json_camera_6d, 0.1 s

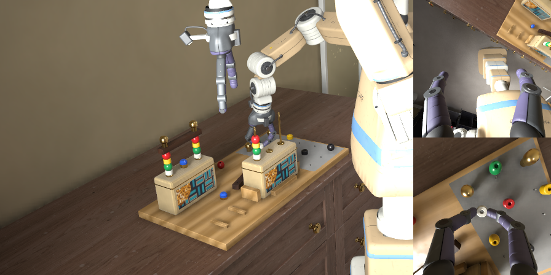R 186 23 1952, 3 80 60, 94 -23 26, 15, tips 0 -17 145, 0 15 145. L 46 -92 1190, 12 91 39, 19 -40 89, 126, tips 0 75 146, 0 -74 147. Base. Camera 858, -12 -91 -39
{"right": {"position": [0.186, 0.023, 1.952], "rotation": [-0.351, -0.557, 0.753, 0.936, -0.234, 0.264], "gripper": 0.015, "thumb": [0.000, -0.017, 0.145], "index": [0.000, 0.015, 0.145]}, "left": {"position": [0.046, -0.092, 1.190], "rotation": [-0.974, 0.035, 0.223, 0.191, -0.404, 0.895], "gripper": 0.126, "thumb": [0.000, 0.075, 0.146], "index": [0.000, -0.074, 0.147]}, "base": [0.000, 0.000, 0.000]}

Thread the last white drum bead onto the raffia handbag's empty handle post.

{"right": {"position": [0.185, -0.006, 1.917], "rotation": [-0.339, -0.559, 0.757, 0.940, -0.229, 0.252], "gripper": 0.000, "thumb": [0.000, -0.004, 0.139], "index": [0.000, -0.005, 0.136]}, "left": {"position": [0.046, -0.092, 1.189], "rotation": [-0.974, 0.033, 0.223, 0.191, -0.404, 0.895], "gripper": 0.126, "thumb": [0.000, 0.075, 0.146], "index": [0.000, -0.074, 0.147]}, "base": [0.000, 0.000, 0.000]}
